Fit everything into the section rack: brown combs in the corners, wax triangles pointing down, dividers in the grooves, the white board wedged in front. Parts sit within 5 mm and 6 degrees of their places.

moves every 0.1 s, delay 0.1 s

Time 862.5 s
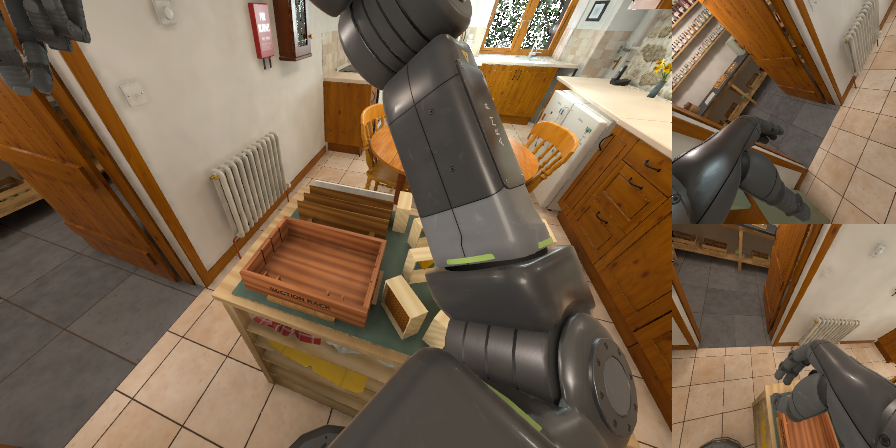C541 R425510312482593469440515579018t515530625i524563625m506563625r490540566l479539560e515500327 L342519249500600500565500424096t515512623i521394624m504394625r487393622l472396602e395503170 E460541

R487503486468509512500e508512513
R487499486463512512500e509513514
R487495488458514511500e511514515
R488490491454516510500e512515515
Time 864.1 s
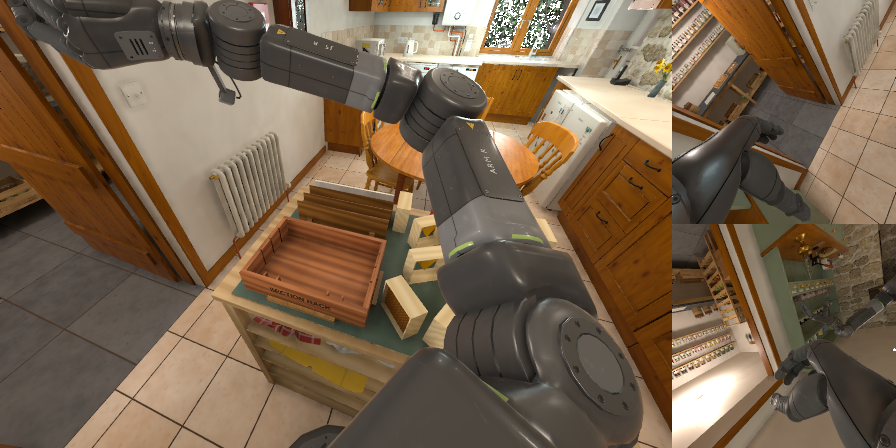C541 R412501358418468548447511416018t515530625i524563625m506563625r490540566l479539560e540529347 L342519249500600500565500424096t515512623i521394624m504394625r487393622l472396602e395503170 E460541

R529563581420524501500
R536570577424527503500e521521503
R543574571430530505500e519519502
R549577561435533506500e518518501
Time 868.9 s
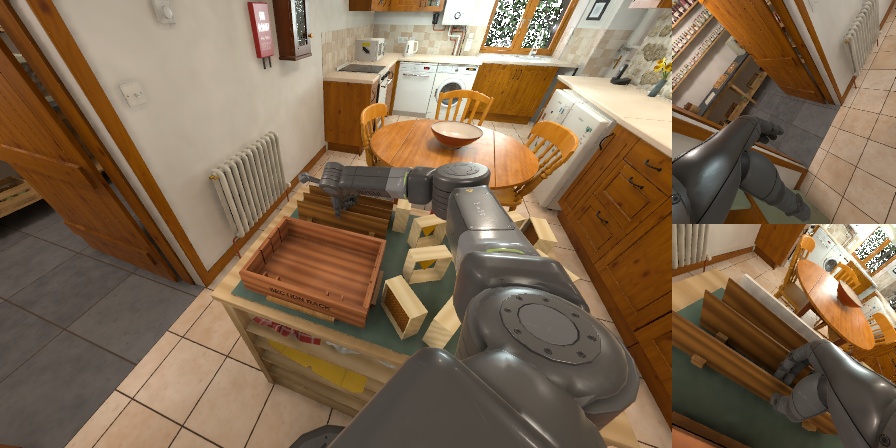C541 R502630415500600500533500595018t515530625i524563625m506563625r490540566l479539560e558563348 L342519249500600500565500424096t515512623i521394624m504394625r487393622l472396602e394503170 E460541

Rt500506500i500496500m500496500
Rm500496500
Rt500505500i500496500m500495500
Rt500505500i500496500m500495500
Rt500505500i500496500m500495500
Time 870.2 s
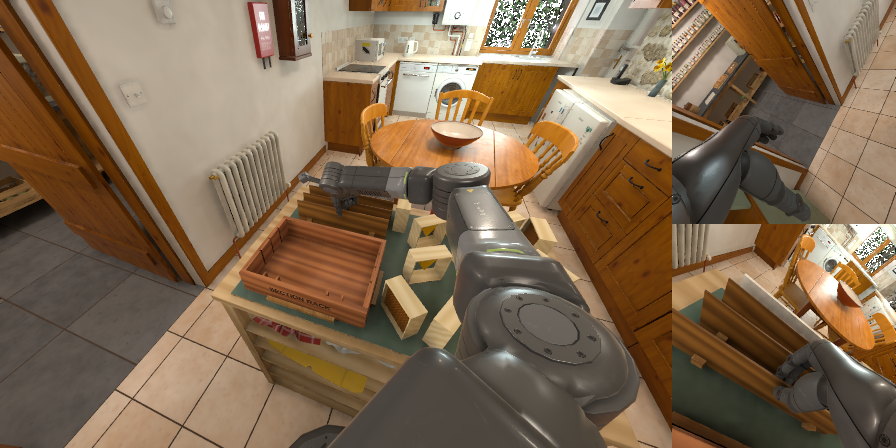C541 R502630415500600500533500595000t515541624i524555625m506555625r490540563l479539558e558563348 L342519249500600500565500424096t515512623i521394624m504394625r487393622l472396602e394503170 E460541

hold
Rr500500497l500501498
Rl501500501
Rl501500501
hold
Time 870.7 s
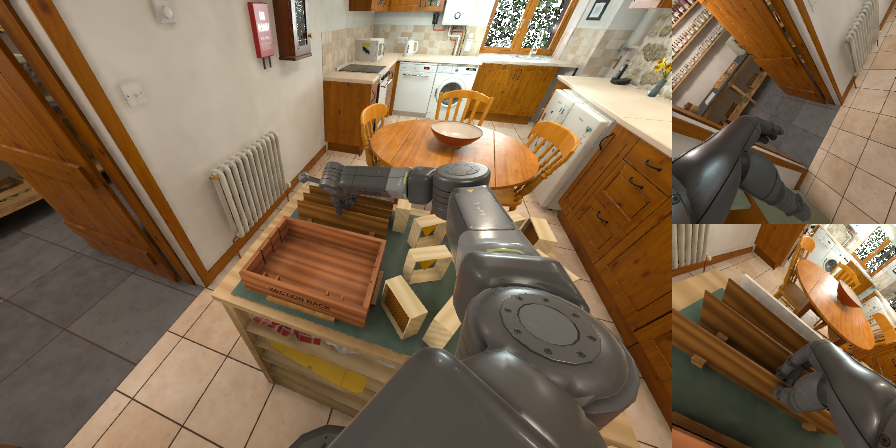C541 R502630415500600500533500595000t515541624i523555625m506555625r490540559l479539555e558563348 L342519249500600500565500424096t515512623i521394624m504394625r487393622l472396602e394503170 E460541

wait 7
R500492500e499495501
R500484500e502491500
R500476499e502489501
R501475499
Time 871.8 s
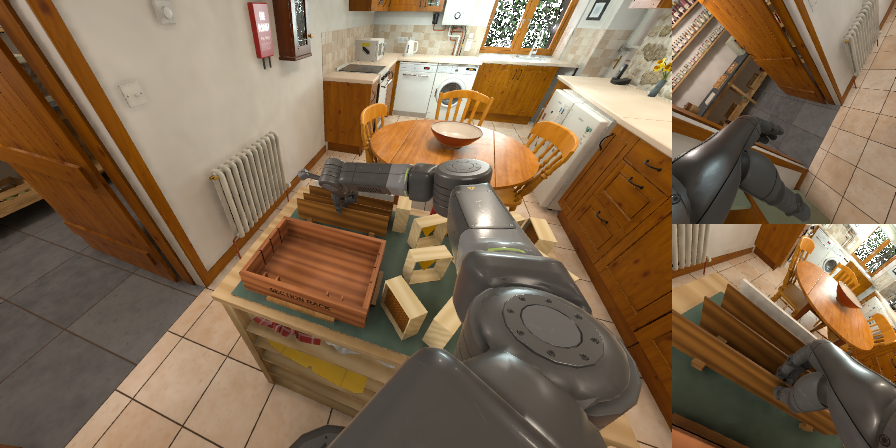C541 R502625415500600500533500594000t515541624i523555625m506555625r490540559l479539555e559560348 L342519249500600500565500424096t515512623i521394624m504394625r487393622l472396602e394503169 E460541

R501482499
hold
hold
R500499500
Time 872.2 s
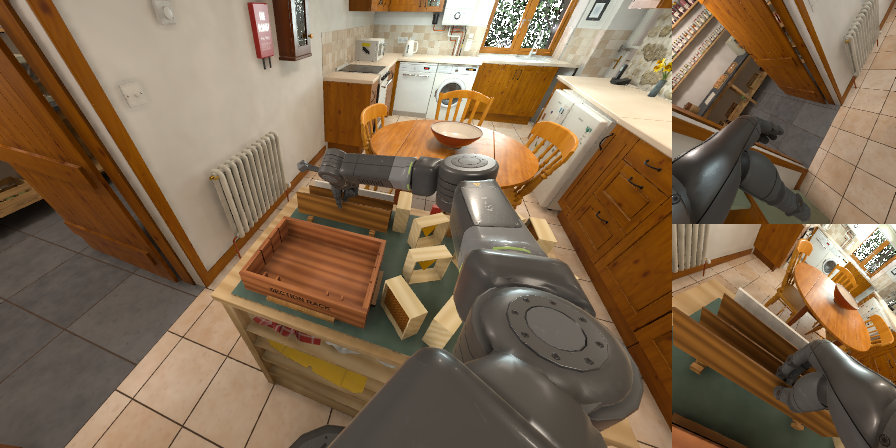C541 R502621415500600500533500595000t515541624i523555626m506555625r490540559l479539555e559559348 L342519249500600500565500424096t515512623i521394624m504394625r487393622l472396602e394503170 E460541

hold
R500494499
R500487498
R499477495
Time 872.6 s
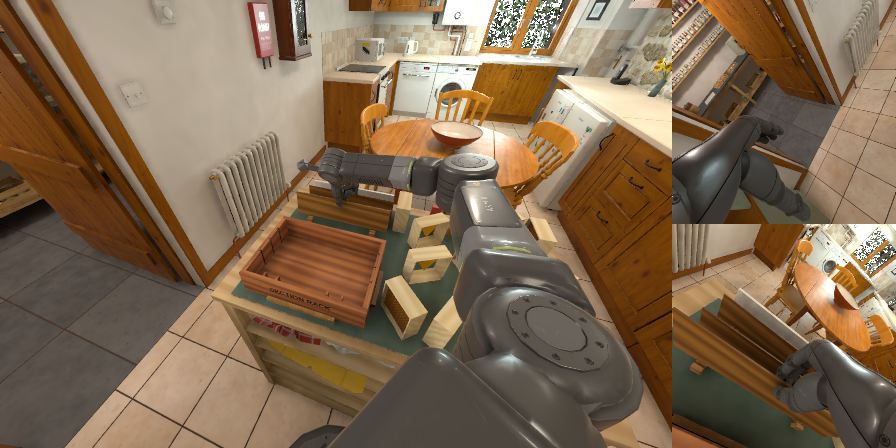C541 R502620415500600500533500595000t515541624i523555626m506555625r490540559l479539555e559559348 L342519249500600500565500424096t515512623i521394624m504394625r487393622l472396602e394503169 E460541

R497469489
R493465479501500499500
R489464466
R484469455502499498500
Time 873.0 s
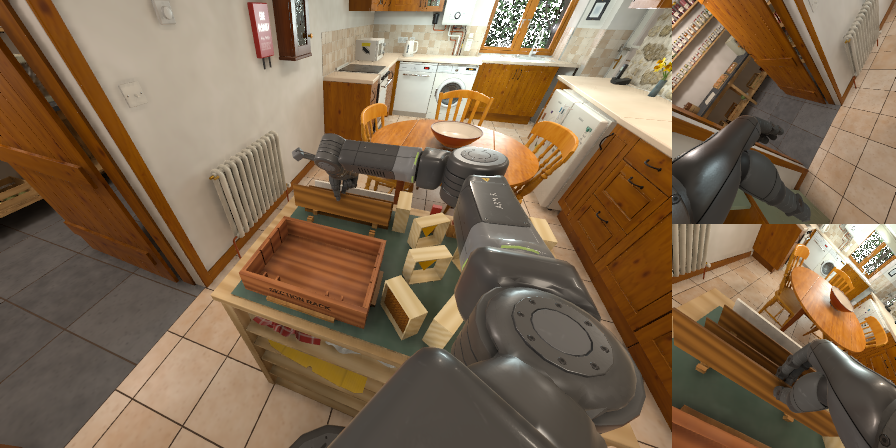C541 R499606407501600501533499595000t515541624i523555626m506555625r490540559l479539555e562555347 L342519249500600500565500424096t515512623i521394624m504394625r487393622l472396602e394503169 E460541

R481478447502499498500e501490500
R481490446502499498500
R483499451501499498500
R487508462501499498500
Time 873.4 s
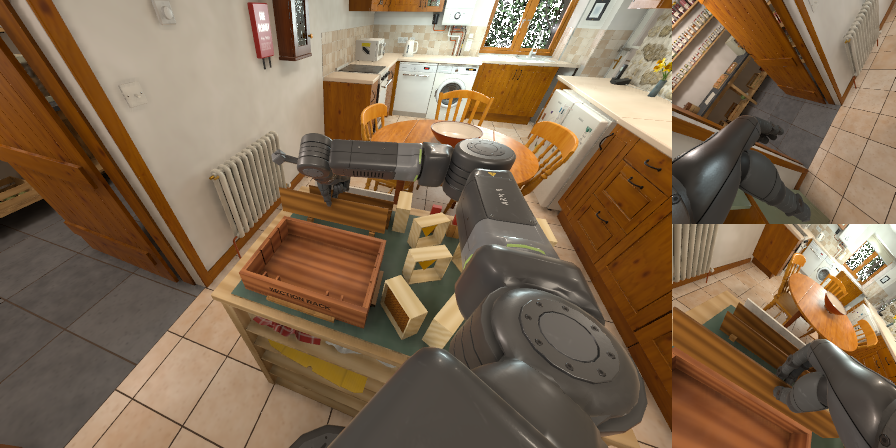C541 R493601390503600504531495595000t515541624i523555626m506555625r490540559l479539555e562552348 L342519249500600500565500424096t515512623i521394624m504394625r487393622l472396602e394503170 E460541

R491514474
R496514486
hold
hold
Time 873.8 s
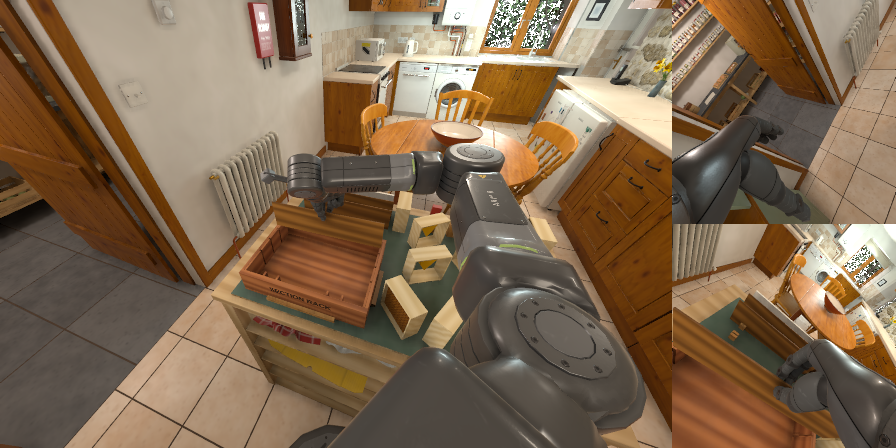C541 R490606380504600505531494595000t515541624i523555626m506555625r490540559l479539555e559554348 L342519249500600500565500424096t515512623i521394624m504394625r487393622l472396602e394503170 E460541

hold
R500504499
R501508500
R501508500
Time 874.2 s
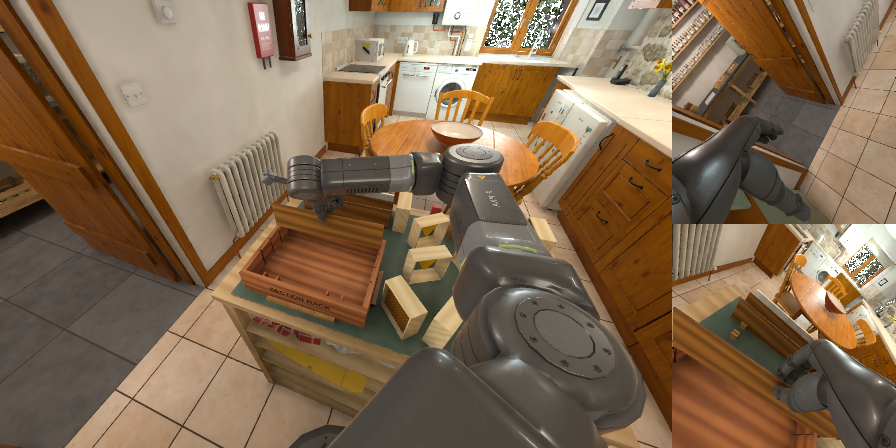C541 R490607380504600505531494595000t515541624i523555626m506555625r490540559l479539555e559555348 L342519249500600500565500424096t515512623i521394624m504394625r487393622l472396602e394503170 E460541

R501505500
R501504499
R501504499
hold
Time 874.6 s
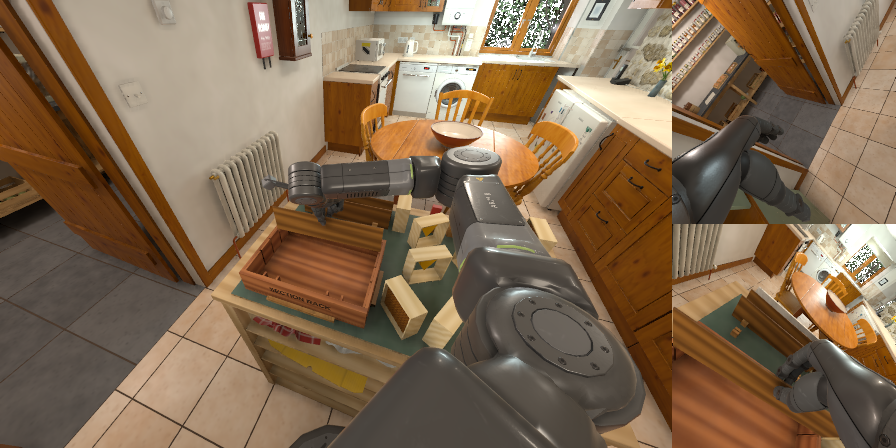C541 R490609380504600505531494595000t515541624i523555626m506555625r490540559l479539555e559556348 L342519249500600500565500424096t515512623i521394624m504394625r487393622l472396602e394503170 E460541

R500501500
hold
hold
hold
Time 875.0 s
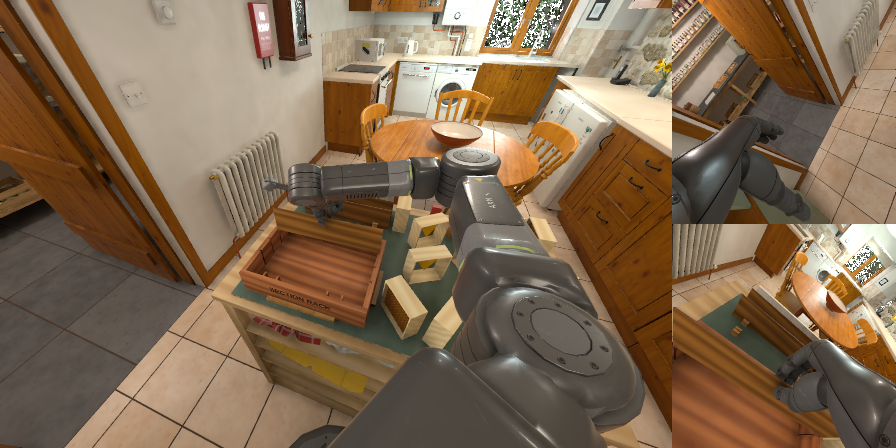C541 R490610381504600505531494595000t515541624i523555626m506555625r490540559l479539555e559556348 L342519249500600500565500424096t515512623i521394624m504394625r487393622l472396602e394503170 E460541

R500501499
R499503499
R500505500
R500504500
R501505500
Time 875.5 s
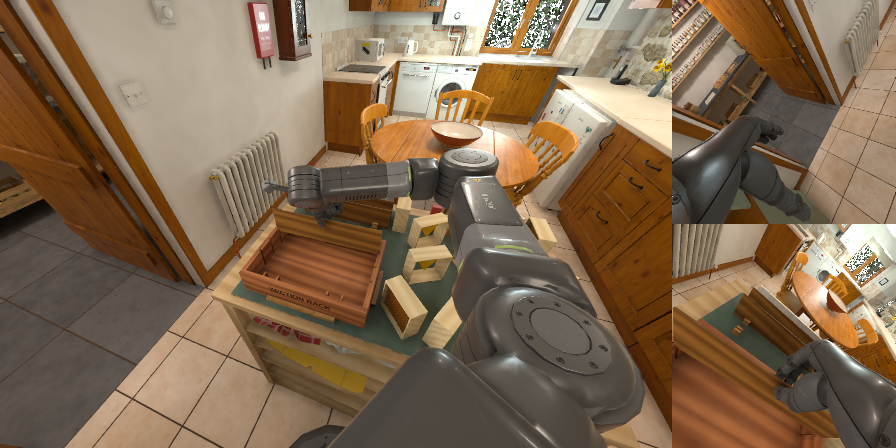C541 R489612380504600505531494595000t515541624i523555626m506555625r490540559l479539555e558557348 L342519249500600500565500424096t515512623i521394624m504394625r487393622l472396602e394503170 E460541

R501505500
R501504500
hold
hold
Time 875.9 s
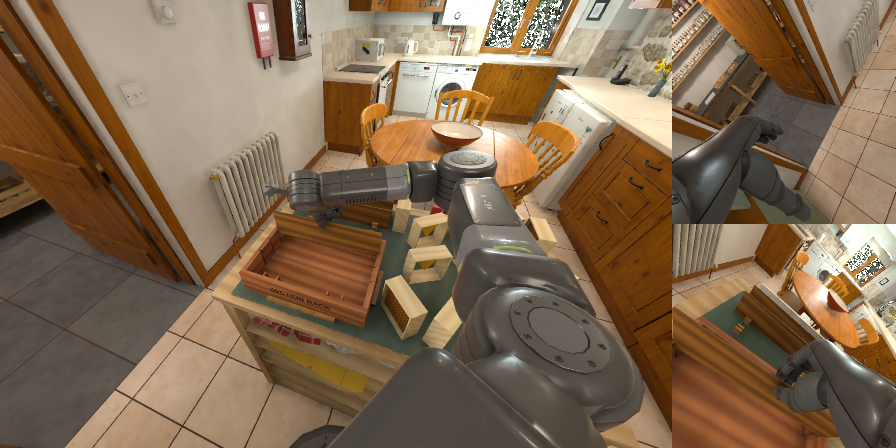C541 R489614381504600505531494595000t515541624i523555626m506555625r490540559l479539555e558558348 L342519249500600500565500424096t515512623i521394624m504394625r487393622l472396602e394503170 E460541

hold
R502503499501500502500
R503507498501500503500
R503513498501500503500
R502516499e502504499
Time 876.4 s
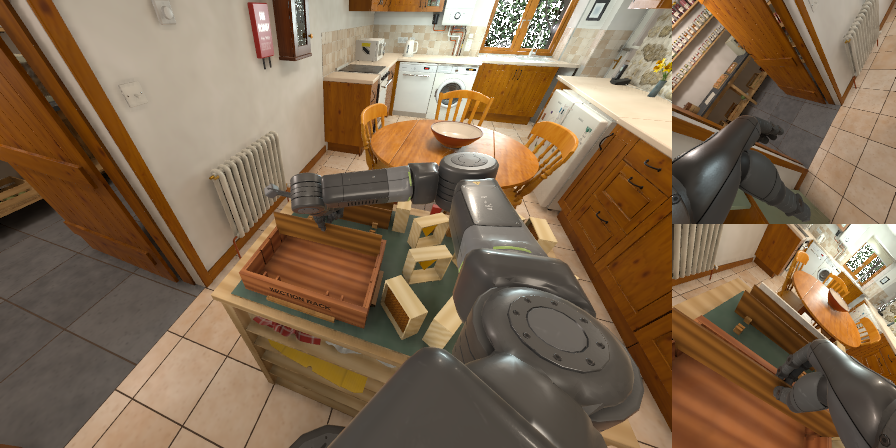C541 R490616380502600506531494595000t515541624i523555626m506555625r490540559l479539555e560559348 L342519249500600500565500424096t515512623i521394624m504394625r487393622l472396602e394503170 E460541

R502520499e499504500
R501520500501500500500
R500518500
R500512500
